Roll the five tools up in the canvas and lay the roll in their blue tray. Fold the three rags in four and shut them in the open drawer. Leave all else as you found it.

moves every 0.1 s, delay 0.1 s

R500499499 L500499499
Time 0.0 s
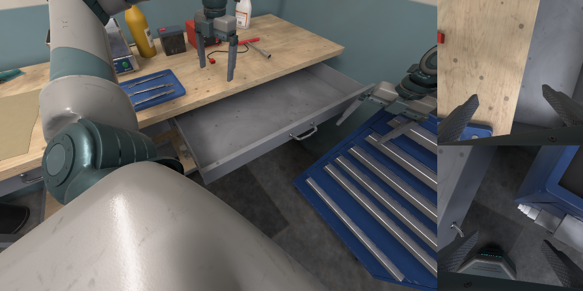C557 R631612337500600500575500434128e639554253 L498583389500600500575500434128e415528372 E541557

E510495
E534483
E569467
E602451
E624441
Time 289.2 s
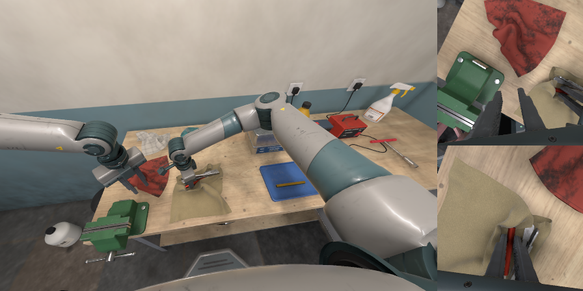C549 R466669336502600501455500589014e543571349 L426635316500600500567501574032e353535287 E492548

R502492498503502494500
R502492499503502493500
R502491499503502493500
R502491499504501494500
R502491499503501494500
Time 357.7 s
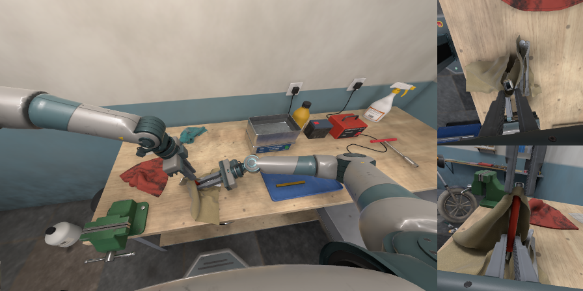C549 R475659329409537482481500598014e615609318 L474635329531595505481501598020e375542313 E492548

hold
L500499499500500500497
hold
L500499499500500500497
hold
L500499499501500500497
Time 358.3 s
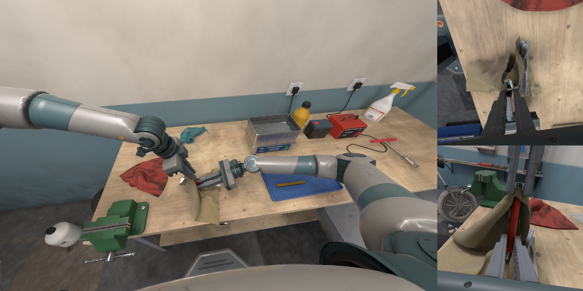C549 R475659330409537482481500598014e615609319 L474635329531595505481501598014e375542313 E492548

hold
R499498498501500500500 L499499499500500500497
hold
R500498498 L499499499500500500497
hold
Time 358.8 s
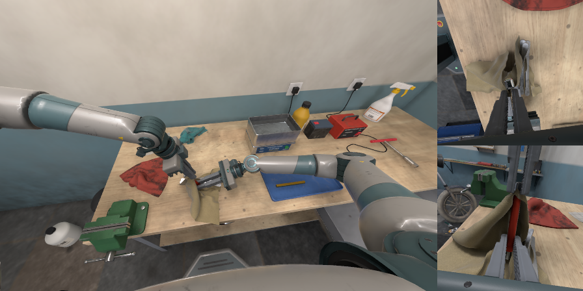C549 R475659330409538482481501598014e614608319 L474635329531595505481501598009e375542312 E492548

hold
hold
hold
hold
hold
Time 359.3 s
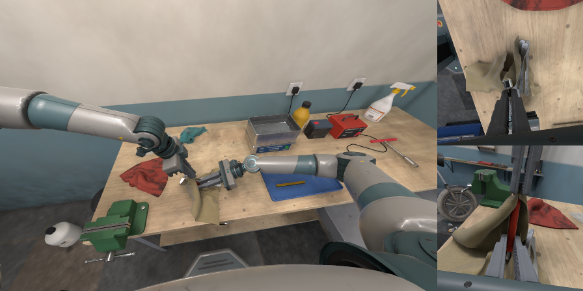C549 R475659329409538482481500598014e615608319 L474635329531595505481501598006e375542312 E492548

R500499499500500500500 L500499499
hold
hold
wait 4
L501499498500500500506
L502499499
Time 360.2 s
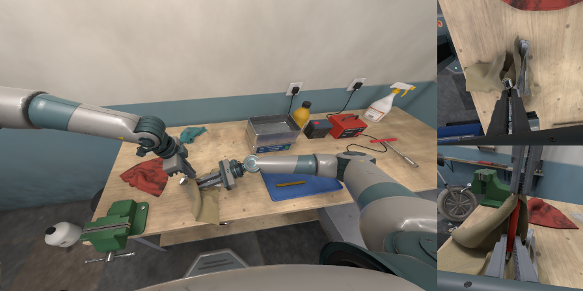C549 R475659329409538482481500598014e615608319 L474635329531595505481501598006e375542312 E492548

L503499499
L504499499
L504499499
L504500499
L504500499
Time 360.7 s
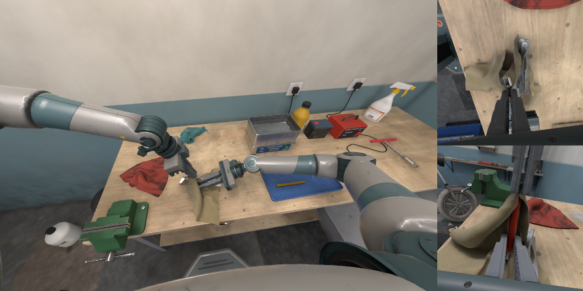C549 R476659329409538482481500598014e615608319 L475635330531595505481501598005e376542313 E492548

R500499499 L500499498
L499499498
hold
hold
hold
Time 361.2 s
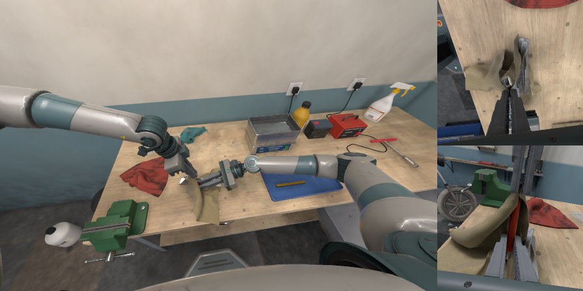C549 R476659329409538482481500598014e615608319 L476635330531595505481501598005e376542313 E492548

hold
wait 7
L500500499499497500500
L499500500498493499500
L498500501496489499500
L497500501495486499500
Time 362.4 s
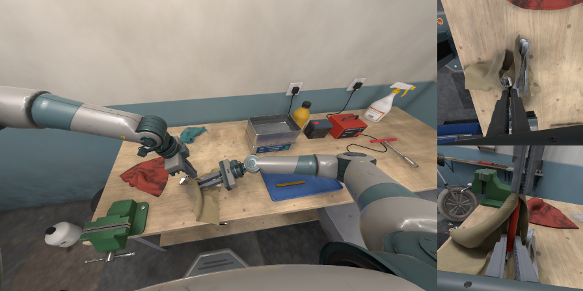C549 R476659329409538482481500598014e615608319 L475635330531595505477502597005e376542313 E492548

L497500501494484499500
L497501501494482499500
L497501502493482499500
L497500502493482499500
R499498499 L497500502493482499500e498501499
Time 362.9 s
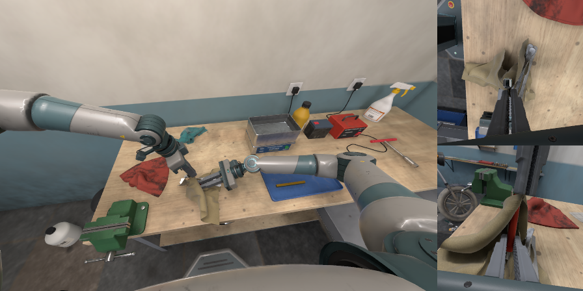C549 R476659329410539482481500598014e615608319 L474636331531595505455511589005e374544312 E492548

L497500501494482499500
L497501501494482499500
L498501501494482499500
L498501501493482499500
L497500501493482499500
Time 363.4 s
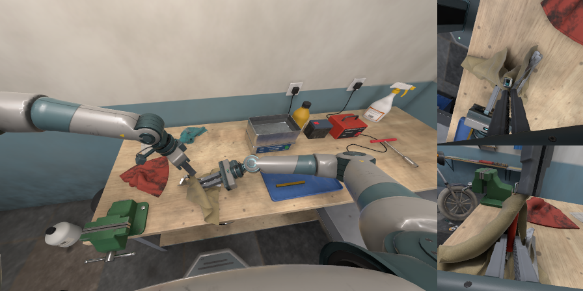C549 R476660329410539482480499598014e615608319 L473636333532595504434519573005e373545312 E492548

L497501500493482499500
L497501500493482499500e499502499
L496501500493482499500
L496501500493481499500
L496501500493481499500
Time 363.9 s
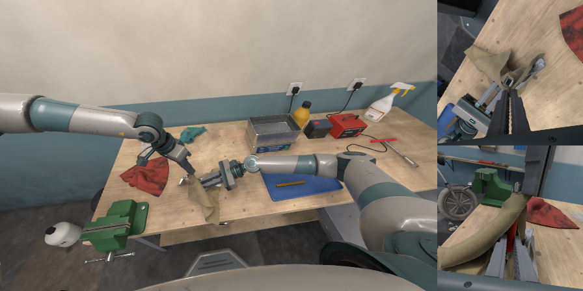C549 R476659329410539482480499598014e615607319 L472636334532595504418526552005e372545311 E492548

L496501499493482499500
L496501499494484499500
L497501499495486499500
R500499499500500500500 L501499498502504500500
hold
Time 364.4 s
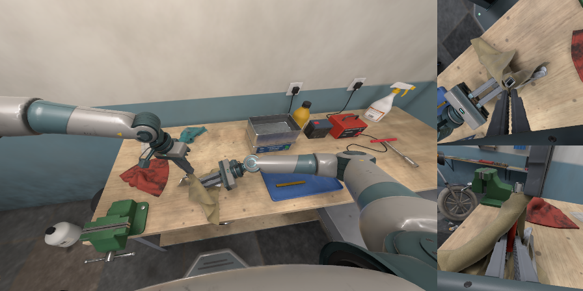C549 R475659329410539482480500598014e615607320 L471636334533594503409531529005e371547310 E492548

L502498498
hold
hold
hold
hold
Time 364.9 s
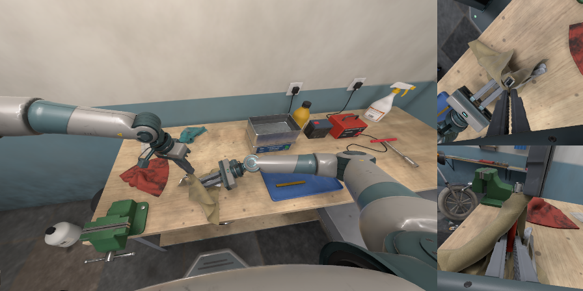C549 R476659329410539482480499598014e615607320 L471636334533594504412529538005e371547310 E492548

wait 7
L500499498500500500504
L499498498
L499497498
L499495498
L499494498
L498493497
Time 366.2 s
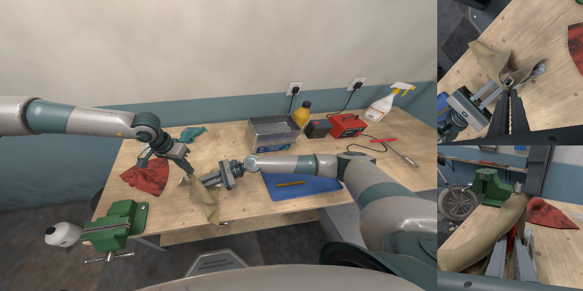C549 R476659329410539482480499598014e615608319 L471636334533594504412529538004e371547310 E492548

L498493497499500500504
L498492497
L498492497
L498491497
L498491496
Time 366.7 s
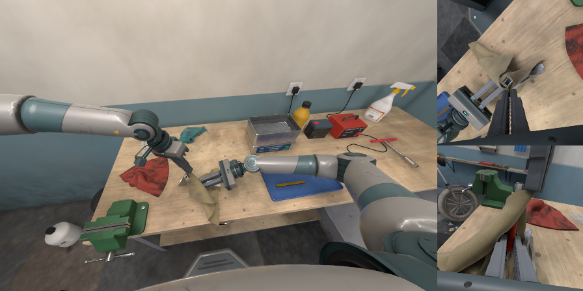C549 R476659329409538482480499598014e615608319 L470634334533594504412529538004e370546309 E492548

R500499499500500500500 L501500499500500500504
hold
hold
R499497499
hold
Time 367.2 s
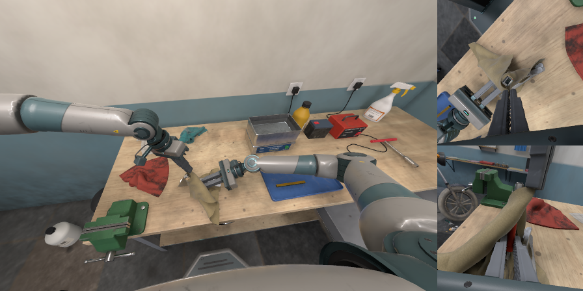C549 R476659329409538482480499598014e615608319 L470633334532595504412529538003e370545309 E492548

hold
hold
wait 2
L501499499
L501498498
L501497498
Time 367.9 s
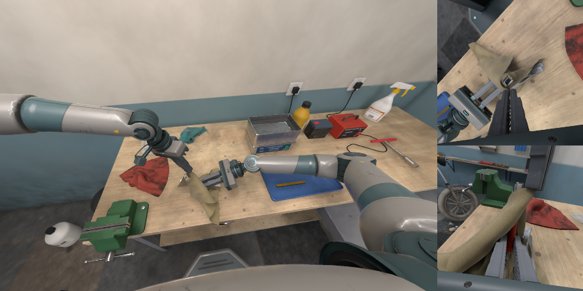C549 R476659329409538482480499598014e615608319 L470633334532595504412529538003e370545309 E492548

L500496497
L499495496
L498494496
L498494496
L498494496
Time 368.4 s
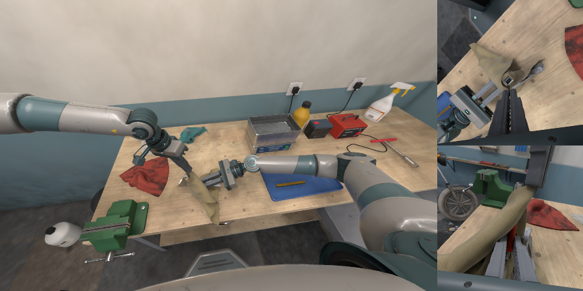C549 R475659329409538481479498598014e615608319 L470632333533594504412529538003e369545308 E492548

L498494496499500500500
L498493495
L497494495
L497494495
L497494495
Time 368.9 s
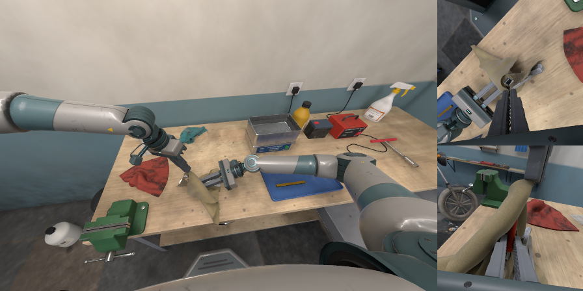C549 R475658329409538481479498598014e615608319 L469630332532594504412529538003e368544307 E492548

L498494496
L498493496
L498493496
L497492495
R500499499500500500500 L501500499500500500500
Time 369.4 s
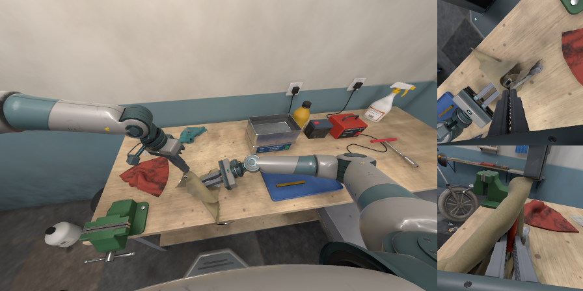C549 R475658329409537481479498598014e615609318 L468629332532595504412528538003e367543306 E492548

hold
hold
hold
hold
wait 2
L500497497499500499500
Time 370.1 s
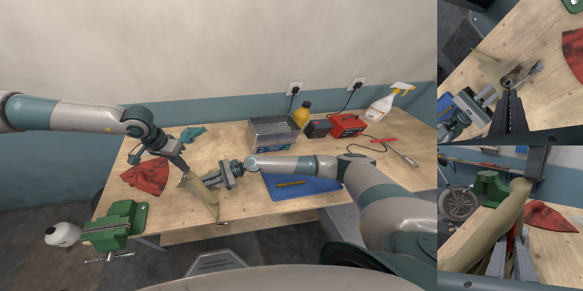C549 R475658329409537481479498598014e615609318 L468629332532595504412528538003e368543306 E492548

L499496496
hold
hold
R500500499
hold
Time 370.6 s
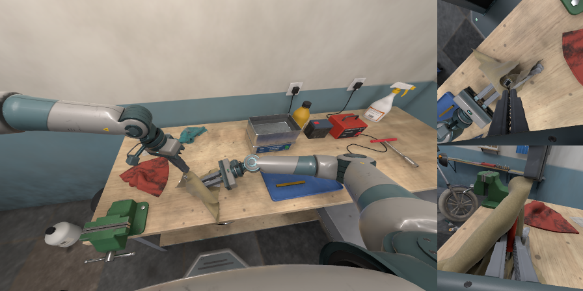C549 R475658329409537481478497598014e615609318 L468629331533594504412529538003e367543306 E492548

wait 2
L499496497
L498495496
L498494496
L499495497
hold
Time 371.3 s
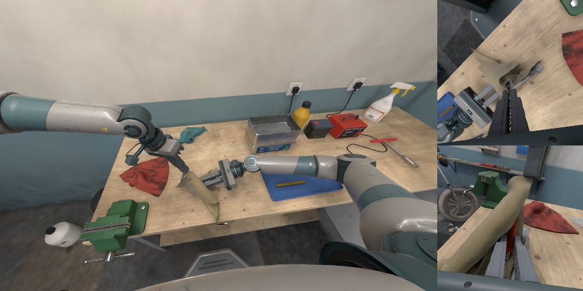C549 R475658329409536481478497598014e615609318 L467628331533594504412529538003e366543305 E492548

hold
hold
hold
L499495497
L498494496
hold
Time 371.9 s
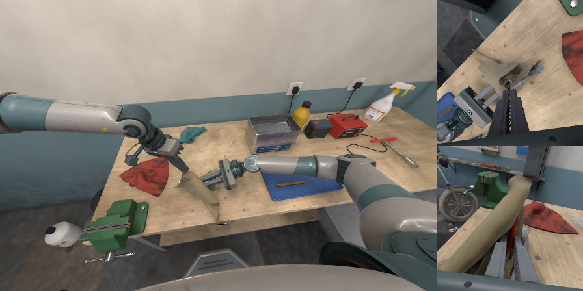C549 R475657329409536481478497598014e615609318 L467628331533594504412529538003e366543305 E492548

hold
hold
hold
hold
hold
L499494497
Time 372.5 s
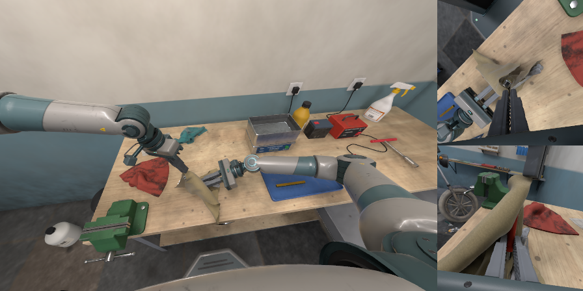C549 R475657329409536481478497598014e615610318 L467628331533594504412529538003e366543305 E492548

L498493496
hold
hold
L499494498
hold
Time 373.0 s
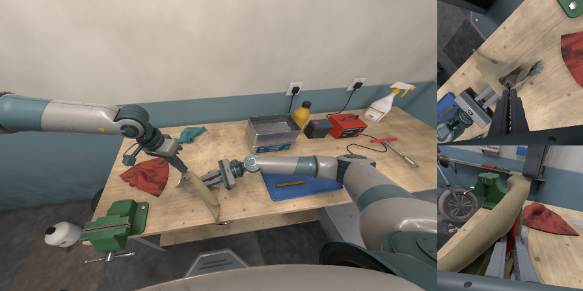C549 R475657329409536481478496597014e615610318 L466627330533594504412529538003e365543304 E492548

hold
hold
hold
L499493498
L499492498
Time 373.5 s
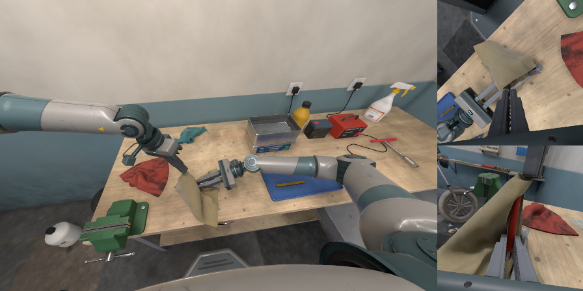C549 R475657329408535481478497598014e615610318 L466627330533594504412529538003e365542304 E492548

hold
L499493497
hold
hold
L499493498
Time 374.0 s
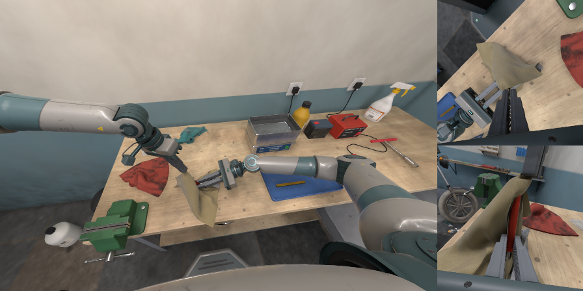C549 R475657329408535481478496598014e615610317 L466627330533594504412529538003e365542304 E492548

hold
hold
hold
L499494498
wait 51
L499492498
L498491498
hold
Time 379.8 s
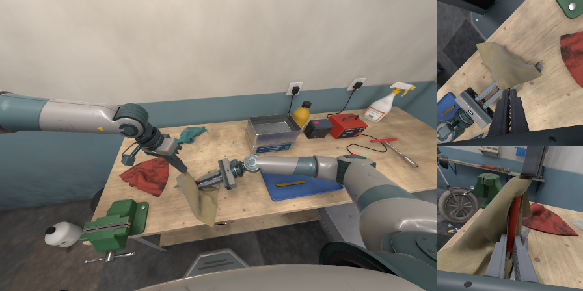C549 R475657329408535481478496598014e615610317 L466627330533594504412529538003e365542304 E492548

hold
L499492498
hold
hold
hold
L498491498
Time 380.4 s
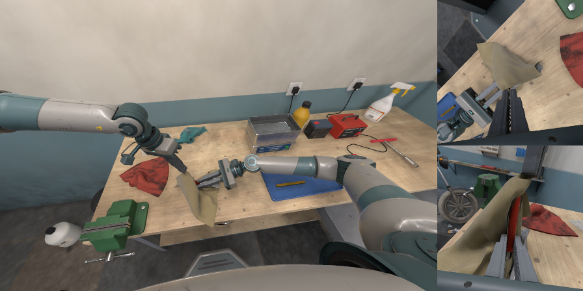C549 R475656329408535481478496598014e615610317 L466626330533594504412529538003e365542304 E492548

L498490498
hold
L498491498
hold
hold
hold
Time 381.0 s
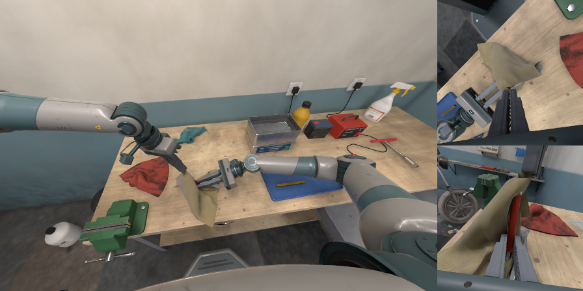C549 R475656329408535481478497598014e615610317 L466625330533594504412529538003e365542303 E492548

hold
L498490499
L498489499
hold
L498490499
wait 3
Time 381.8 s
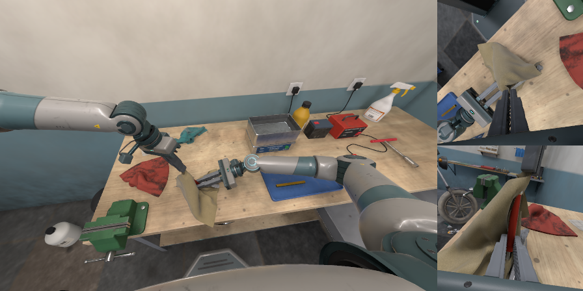C549 R475656329408535481479497598014e615610317 L465625330533594503412529538003e364541303 E492548

hold
L498490499
L497489499
hold
L498489499
L498490499500500499504
L499491500
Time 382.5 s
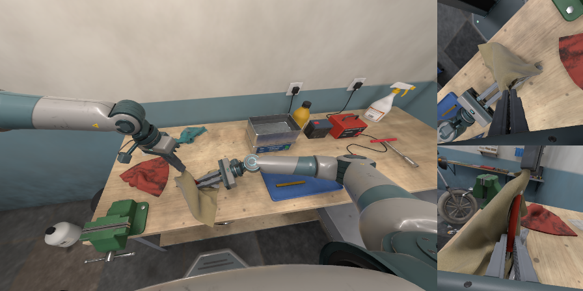C549 R475656329408535481479497598014e615610318 L465624329533594503412529538003e364541303 E492548

hold
hold
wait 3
L498490499
L497488499
hold
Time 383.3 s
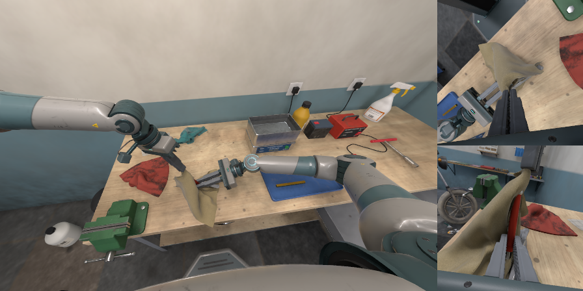C549 R475656329408535481479497598014e615610318 L465624329533594503412530538003e364541302 E492548

hold
hold
hold
hold
hold
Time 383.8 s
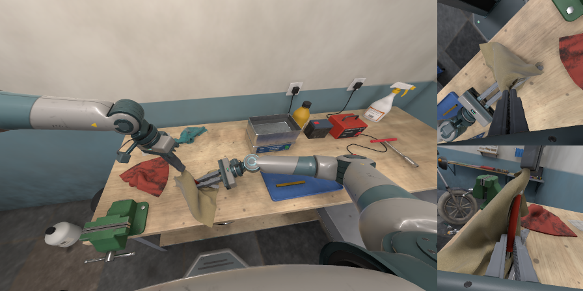C549 R474656329408534481479497598014e615610318 L465623329533594503412530538003e364541302 E492548

L498489500
L497487501
L497486501501500501500
L497485502
L497484502
L497484502
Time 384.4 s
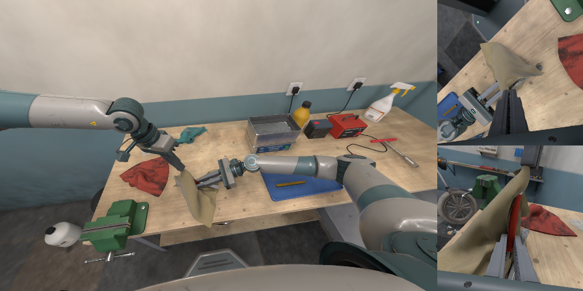C549 R474656329408535481479497598014e615610318 L465622329533594503412529538002e364540302 E492548

L496486502
L496487501
L496482501
Le499489496
hold
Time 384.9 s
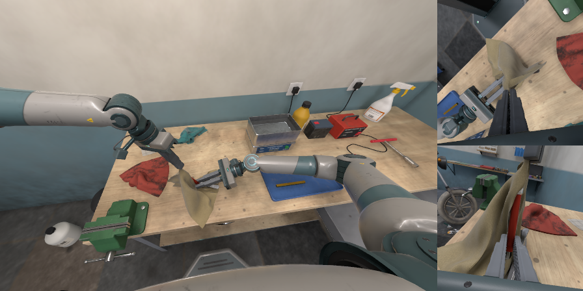C549 R474656329408535481479497598014e615609318 L464620330533594503412529538002e363539301 E492548

hold
hold
hold
hold
L497490500
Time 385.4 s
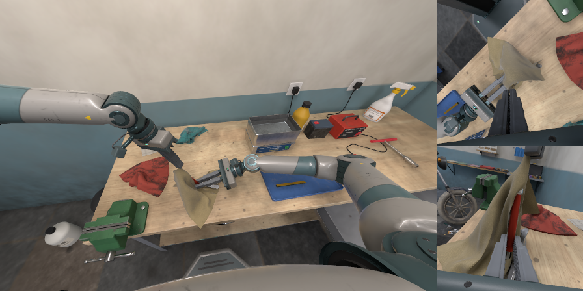C549 R474656329408535481479497598014e615610318 L464619330533594503412529538002e363537301 E492548

L497488500
hold
L497491499501500501504
hold
hold
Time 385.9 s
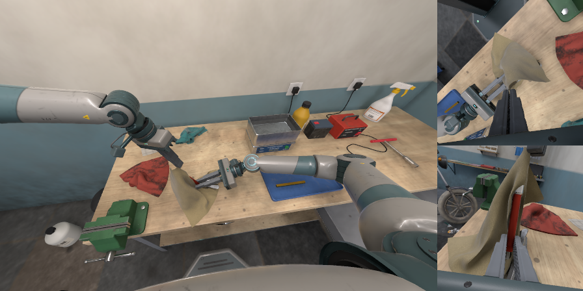C549 R474656329408535481479497598014e615609318 L464618330533594504412529538001e363537301 E492548

hold
hold
L497490500
L496488499
hold
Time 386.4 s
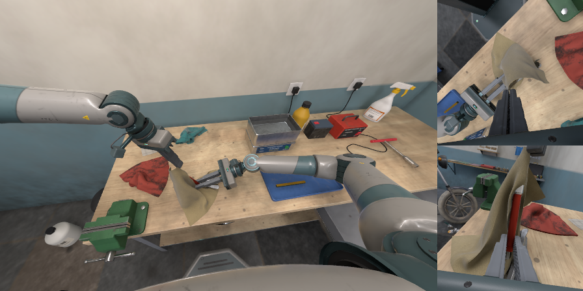C549 R474656329408535481479497598014e615609318 L464618330532594504412528538001e363537301 E492548

hold
hold
hold
hold
hold
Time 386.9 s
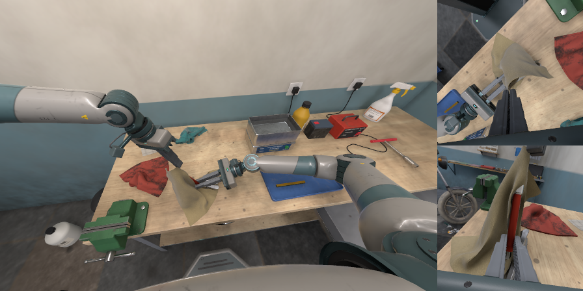C549 R474656329408535481479497598014e615609318 L463617330532594505412528538001e363536300 E492548

L497489500
L496488500
hold
L496488499
L497489499
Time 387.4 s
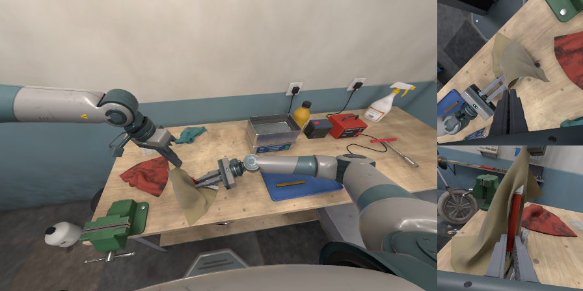C549 R474655329408535481479497598014e615609318 L463617330532594505412528538001e363536300 E492548

hold
hold
hold
hold
hold
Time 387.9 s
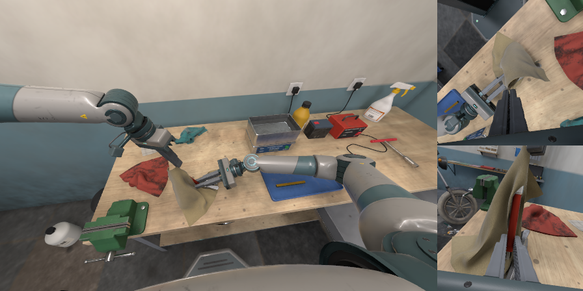C549 R474655329408535481479497598014e615610318 L463617330532594505412528538001e363536300 E492548

hold
hold
hold
hold
hold
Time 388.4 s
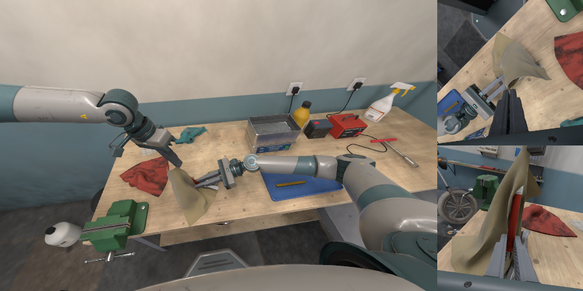C549 R474655329408535481479497598014e615610318 L463617330532594505412528538001e363536300 E492548

hold
hold
hold
hold
hold
